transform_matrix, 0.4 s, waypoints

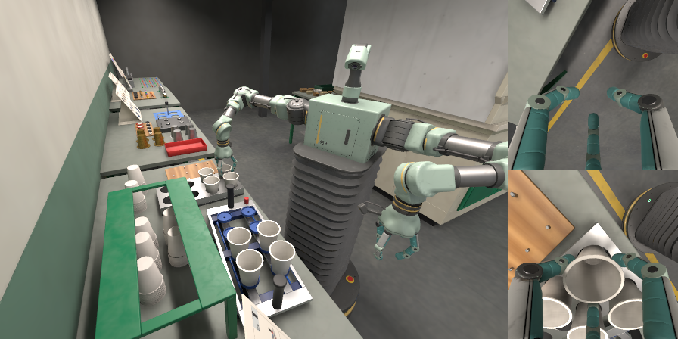R 271 -492 82, -1 0 -100, 7 100 0, 63, tips 0 -39 146, 34 19 146, -35 20 146. L 391 320 193, 0 0 -100, -72 -69 0, 48, tips 0 32 146, 27 -16 147, -28 -16 147. Base. Camera 992 335 708, -66 -57 -49, -66 75 2
right matrix: -0.997 0.073 -0.009 0.271 0.073 0.997 -0.001 -0.492 0.009 -0.002 -1.000 0.082; gripper: 0.063; thumb: 0.000 -0.039 0.146; index: 0.034 0.019 0.146; middle: -0.035 0.020 0.146
left matrix: 0.695 -0.719 0.004 0.391 -0.719 -0.695 -0.001 0.320 0.003 -0.002 -1.000 0.193; gripper: 0.048; thumb: 0.000 0.032 0.146; index: 0.027 -0.016 0.147; middle: -0.028 -0.016 0.147
base: 0.000 0.000 0.000

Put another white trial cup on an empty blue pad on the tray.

right matrix: -0.997 0.072 -0.009 0.271 0.072 0.997 -0.001 -0.492 0.009 -0.002 -1.000 0.100; gripper: 0.047; thumb: 0.000 -0.037 0.146; index: 0.031 0.018 0.146; middle: -0.031 0.018 0.146
left matrix: 0.695 -0.719 0.003 0.391 -0.719 -0.695 0.000 0.320 0.002 -0.003 -1.000 0.192; index: 0.027 -0.017 0.147
base: -0.001 0.000 0.000
